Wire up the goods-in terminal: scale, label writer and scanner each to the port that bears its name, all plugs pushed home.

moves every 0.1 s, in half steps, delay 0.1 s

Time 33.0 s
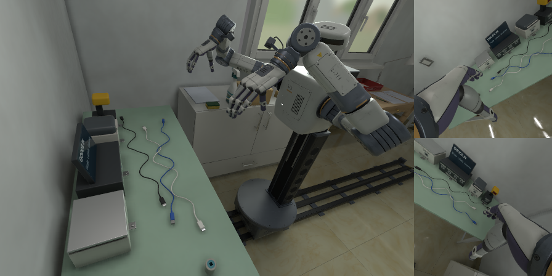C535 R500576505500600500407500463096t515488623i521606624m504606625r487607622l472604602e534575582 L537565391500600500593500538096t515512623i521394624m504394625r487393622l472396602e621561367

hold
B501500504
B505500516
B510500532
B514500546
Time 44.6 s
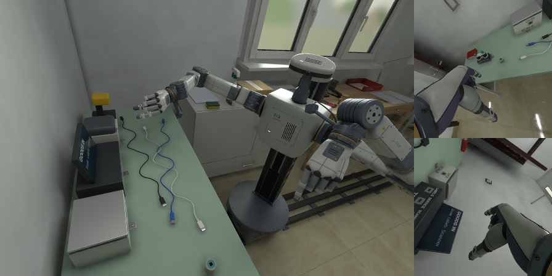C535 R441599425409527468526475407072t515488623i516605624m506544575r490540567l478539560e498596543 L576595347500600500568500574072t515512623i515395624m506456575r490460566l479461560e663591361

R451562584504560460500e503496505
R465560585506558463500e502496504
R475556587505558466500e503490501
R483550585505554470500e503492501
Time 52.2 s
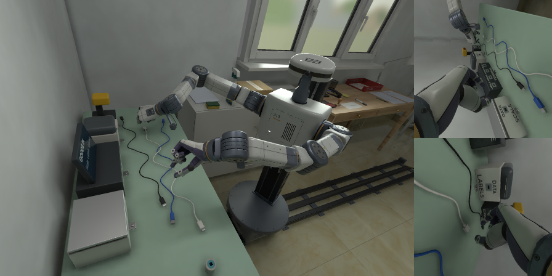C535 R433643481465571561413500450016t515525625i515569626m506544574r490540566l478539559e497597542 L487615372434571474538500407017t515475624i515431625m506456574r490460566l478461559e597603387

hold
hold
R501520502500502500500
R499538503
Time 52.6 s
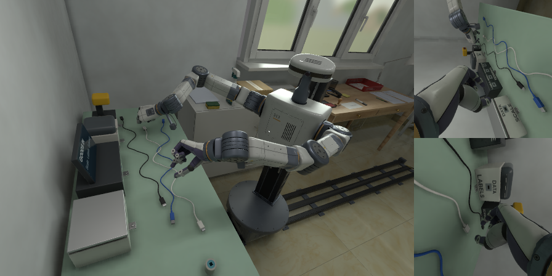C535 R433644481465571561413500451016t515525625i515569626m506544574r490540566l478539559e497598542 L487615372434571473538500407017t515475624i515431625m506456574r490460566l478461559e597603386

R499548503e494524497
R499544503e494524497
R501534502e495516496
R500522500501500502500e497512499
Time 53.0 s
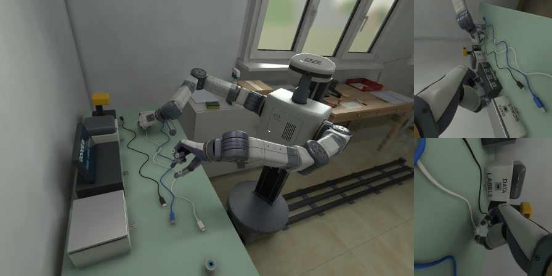C535 R433653482466571562413500451016t515525625i515569626m506544574r490540566l478539559e496601542 L487615372434571473538500407017t515475624i515431625m506456574r490460566l478461559e597603386

R500512500e498506496
R500506500
hold
hold
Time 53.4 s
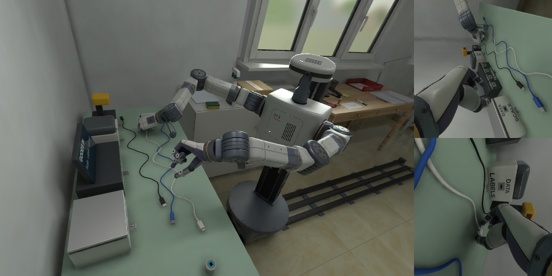C535 R433654482465570562413499451016t514525625i515569626m506544574r490540566l478539559e496602541 L487615372434571473538500407017t515475624i515431625m506456574r490460566l478461559e597603386

hold
Rt502500500
hold
Rt502500499
hold
Rt501506500i500495500
Rt500504501
Ri500494500
Rt501505500i501493500
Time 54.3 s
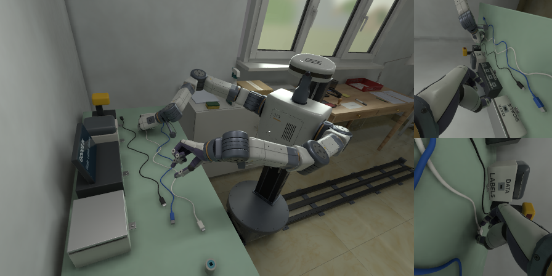C535 R433654482465570562413499451012t514528625i515566626m506544574r490540566l478539559e496602541 L487615372434571473538500407017t515475624i515431625m506456574r490460566l478461559e597603386

Rt501506500i501493500
Rt501506499i501492499
Rt500506499i501491499
Rt501504499i501494498
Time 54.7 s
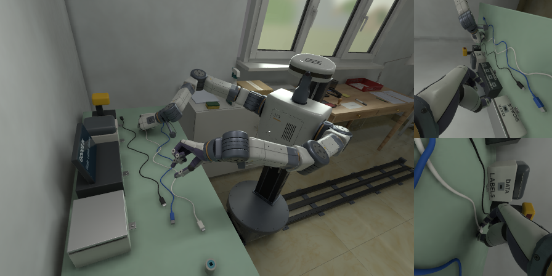C535 R433654482465570562413499451005t515533625i515561626m506544574r490540566l478539559e496602541 L487615372434571473538500407017t515475624i515431625m506456574r490460566l478461559e597603386

Rt501510497i502487496m500500498r500500498l501500499
Rt502517494i503481493m500500497r500500497l501500497
Rt502519493i504480492
Ri504479492m500500497r500500497
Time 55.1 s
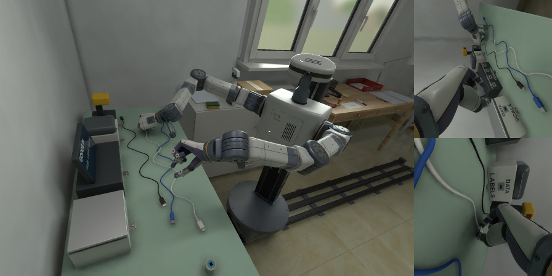C535 R432654482465570562413499451003t515534624i515560626m506544572r490540564l479539558e496602541 L487615372434571473538500407017t515475624i515431625m506456574r490460566l478461559e597603386

Rm500500497r500500497l501500498
Rm500500497l501500498
Rm500500497r500500497l500500498 L497502499
Rm500500497l500500498
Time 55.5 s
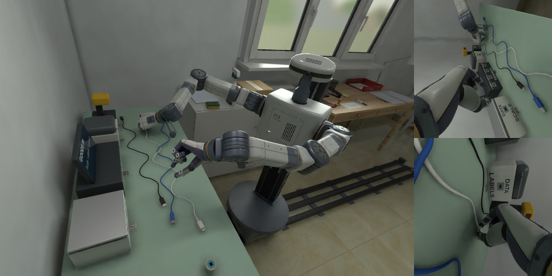C535 R432653482465570562413499451002t515535624i517560626m506544569r490540561l479539555e496602541 L487615372434571473538500407017t515475624i515431625m506456574r490460566l478461559e597603387

hold
Rt503518494m500500497r500501498l500501498
hold
R500506500
R502496499501492497500m500501498r500501498l500501499
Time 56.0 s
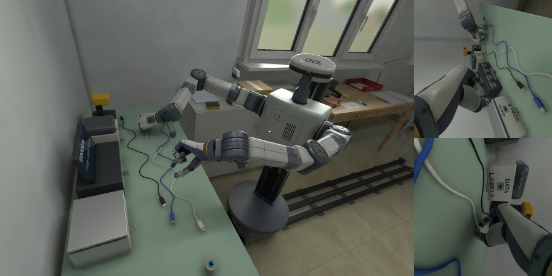C535 R432653482465570562413499451002t515535624i517560626m506544565r490541558l478540552e496602541 L487615372434571473538500407017t515475624i515431625m506456574r490460566l478461559e597603387

R502482499499484498500
R504472498499474498500
R503466496500466500500t503513496i500485494r499501499l500501499
R503470494500462500500t503508498i499490497m500500499
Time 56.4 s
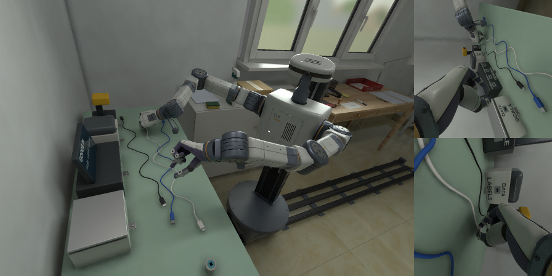C535 R433649481456570555422500438003t515534624i518559626m506545563r490542556l478541551e498603548 L487615372434571474538500407017t515475624i515431625m506456574r490460566l478461559e597603387

R503474492500460500500r500502499
R502478490500460500500r500501500
R501480488498460501500
R500484487498462501500
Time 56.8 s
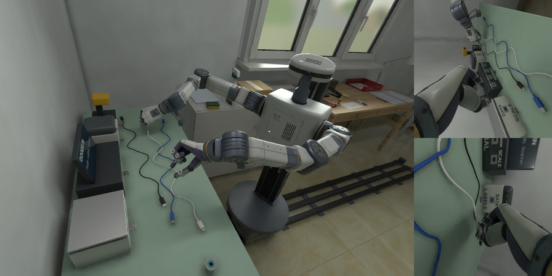C535 R432644478442570541442500419004t517533625i516559626m506545562r490543556l478542551e501605557 L487615372434571474538500407017t515475624i515431625m506456574r490460566l478461559e597603387

R499488485500460500500
R498490483500460500500m500500501
R496490484499462498500t500510497i502489496
R495492482499462498500i502490496
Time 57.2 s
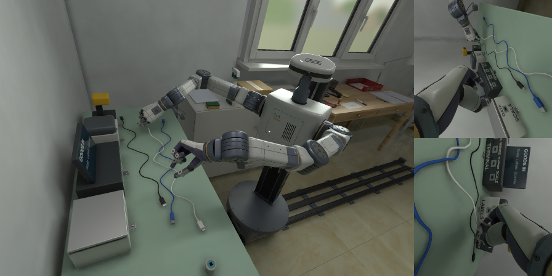C535 R432642474433570524466500406004t517533625i516559626m506545563r490543556l478542551e504608561 L487615372434571473538500407017t515475624i515431625m506456574r490460566l478461559e597603387

R493494483500460500500i502489496
R493496481500460500500t501512496i502487496e505500509
R491498482500460500500t501514495i502485495e501498502
R489500483500460500500t501516495i503483494e498496496
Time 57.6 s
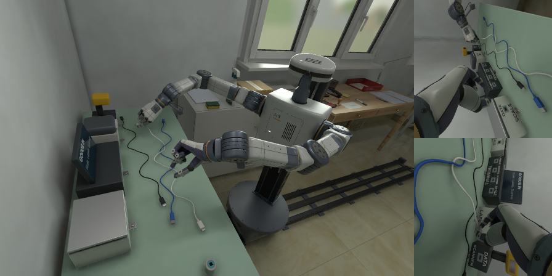C535 R430641470429571504494500400004t516533624i516559626m506545563r490543556l478542551e504608563 L487615372434571473538500407017t515475624i515431625m506456574r490460566l478461559e597602386

R487502484498460501500t501517494i503482493e496498493
R485502481498460501500t501515495i503483494e493494486
R484504481500462500500t501513496i502485495m500500499
R481504481500462500500t500509498i501490497
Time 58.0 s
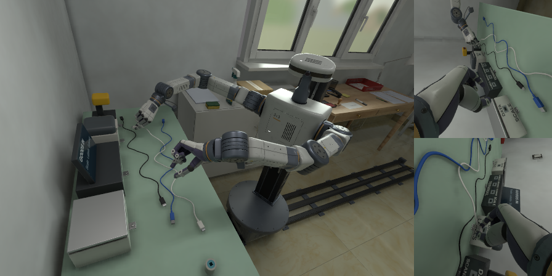C535 R427641466431570485521499402003t516534624i516559626m506545563r490543556l478542551e503607560 L487615372434571473538500407017t515475624i515431625m506456574r490460566l478461559e597603387

R478506480500462500500
R471508474498474501500
R466510470498488501500
R469510475
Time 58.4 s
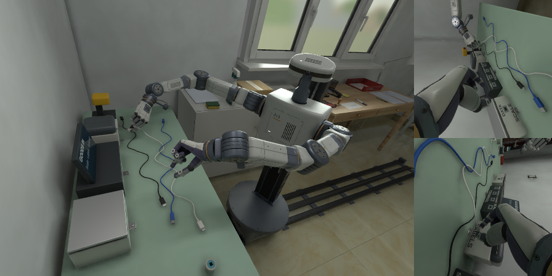C535 R422643460434570472538499407004t516533625i516559626m506545562r490543556l478542551e499607552 L487615372434571473538500407017t515475624i515431625m506456574r490460566l478461559e597602387

R478506484
R488502495
R495500498
hold
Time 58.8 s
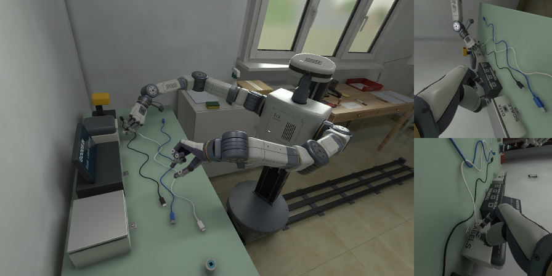C535 R419644458434570472538499408004t516533625i516559626m506545562r490543556l478542551e498607549 L487615372434571473538500407017t515475624i515431625m506456574r490460566l478461559e597602387

hold
hold
R492500497506506499500
R487500496512510496500
R487500493510508497500
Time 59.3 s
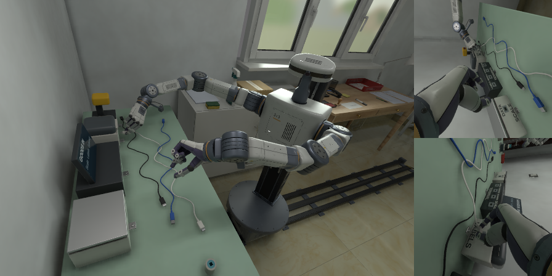C535 R417644458434571476536501407004t516533625i516559626m506545562r490543556l478542551e497606546 L487615372434571473538500407017t515475624i515431625m506456574r490460566l478461559e597602387

R491500496
R492502497502500499500
R492500497
R491500496
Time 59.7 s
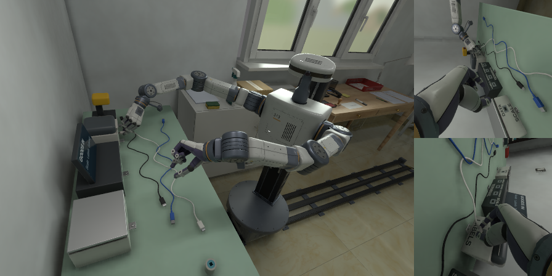C535 R416644457435573479534504406004t516533625i516559626m506545562r490543556l478542551e496605543 L487615372434571473538500407017t515475624i515431625m506456574r490460566l478461559e597603387

R487502498t499512496i502488496m500500501
Rt498513495i502486495
R489504501t498515495i503484495
R493502499t498516494i503482493
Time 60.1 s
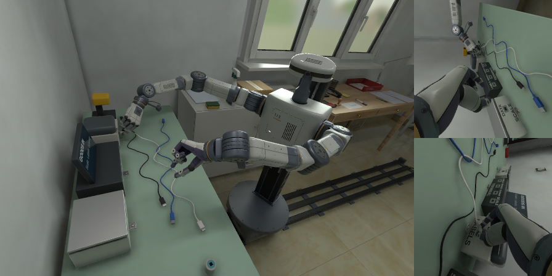C535 R415644457435573479534504406003t517534624i516559626m506545563r490543556l478542551e496605542 L487615372434571473538500407017t515475624i515431625m506456574r490460566l478461559e597603387

Rt498518494i503481493
Ri503480492
hold
hold
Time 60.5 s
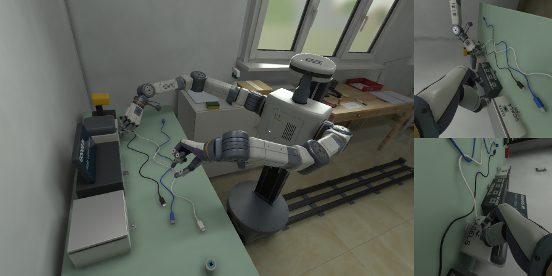C535 R415644457435573479534504406003t517534624i516559626m506545563r490543556l478542551e496605542 L487615372434571473538500407017t515475624i515431625m506456574r490460566l478461559e597603387

R502502504e505494509
R510502506e507492517
R513500504
R513498502t501514496i503485495m500500499
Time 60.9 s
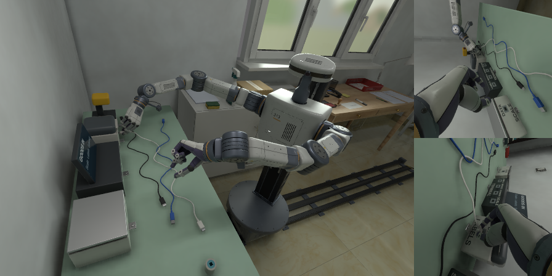C535 R416644458435573480534504406003t513534624i516559626m506545563r490543556l478542551e497604544 L486615372434571474538500407017t515475624i515431625m506456574r490460566l478461559e597602387

R509496500t502509498i502490497
hold
hold
R500500500t502510497m500500501
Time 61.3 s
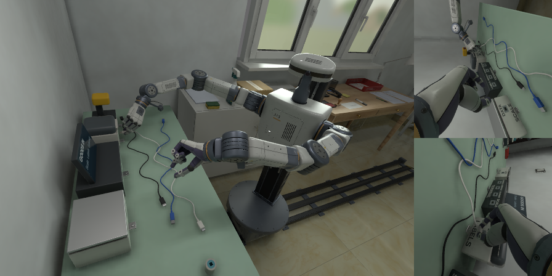C535 R417644458435573479534504406004t514533625i516559626m507545562r490543556l478542551e497604545 L487615372434571473538500407017t515475624i515431625m506456574r490460566l478461559e597602386

hold
hold
R496500500485500492500
R493502499471500488500
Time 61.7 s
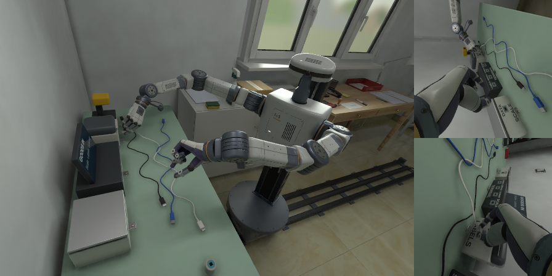C535 R417643457435573479534503406004t514533624i516559626m507545563r490543556l478542551e497605545 L487615372434571473538500407017t515475624i515431625m506456574r490460566l478461559e597602386

R489504501477500490500t502511497
R490502498489500497500t502510497i501490497
R493498495
R494500497
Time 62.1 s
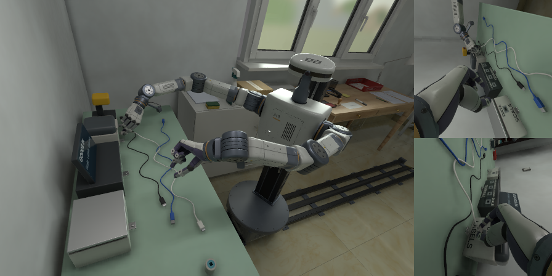C535 R415644457439573469534488407004t514533624i516559626m507545563r490543556l478542551e496608545 L486615372434571473538500407017t515475624i515431625m506456574r490460566l478461559e597602386

R490502498
R487502498
Rt501511497i502488496
R490502498t500513496i502486495
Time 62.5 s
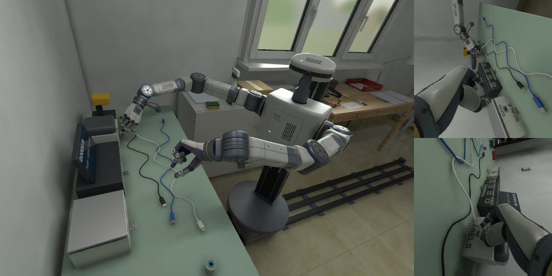C535 R414644456439573469534488407004t516534624i516559626m507545563r490543556l478542551e496608544 L487615372434571473538500407017t515475624i515431625m506456574r490460566l478461559e597602387

Rt500514495i502484494
Rt500516495i502482494
Rt500518494i503481493
Rt500519494i504480492
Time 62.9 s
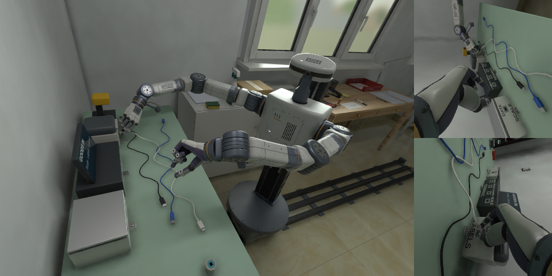C535 R414644456439573469534488407003t516534624i516559626m507545563r490543556l478542551e496608543 L487614372434571473538500407017t515475624i515431625m506456574r490460566l478461559e597602387

hold
Rt500518494
hold
hold
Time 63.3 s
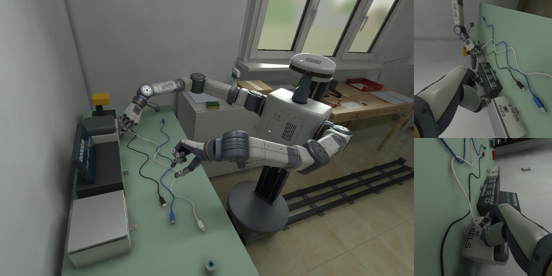C535 R414644456439573469534488407003t516533624i519558626m507545563r490543556l478542551e496608543 L487615372434571473538500407017t515475624i515431625m506456574r490460566l478461559e597602386

R500502500
R504500503
R505500502
R506500499t502516495i499483494m500500499
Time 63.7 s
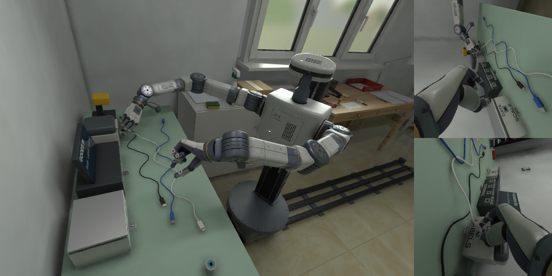C535 R414644457439573469533488406003t515534624i519558626m507545563r490543556l478542551e496608545 L487615372434571473538500407017t515475624i515431625m506456574r490460566l478461559e597602386

Rt503511497i498489496
R502500499t503509498i499491497
hold
hold
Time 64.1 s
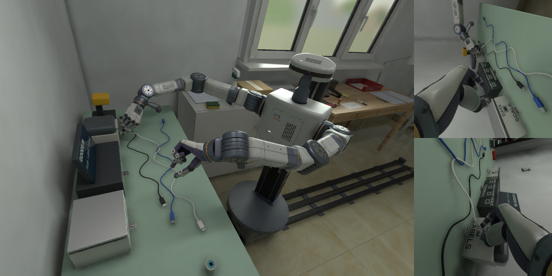C535 R415644456439573469534488407004t516533625i516559626m507545562r490543556l478542551e496608545 L487615372434571473538500407017t515475624i515431625m506456574r490460566l478461559e597602386

Rt501510497m500500501
hold
hold
R500502500500494500500
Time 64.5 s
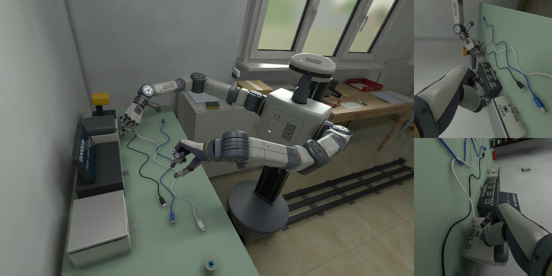C535 R415644457439573469534488406004t516533625i516559626m507545563r490543556l478542551e496608545 L487615372434571473538500407017t515475624i515431625m506456574r490460566l478461559e597602386

R499504498500490500500
R499502498500492500500
R496500497
R494500497
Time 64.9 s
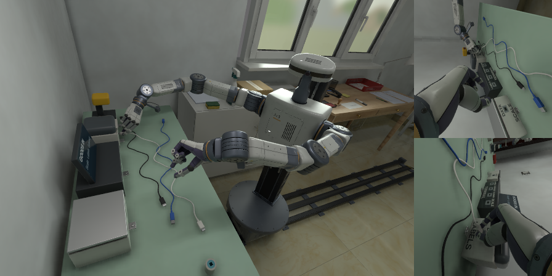C535 R415644456440573466538488408004t516533625i516559626m507545563r490543556l478542551e496609544 L487615372434571473538500407017t515475624i515431625m506456574r490460566l478461559e597602387

R491502496
R489502497t500512497i502488496
R487502498t499513496i502486495
R487504498500500500500t498515495i502485494
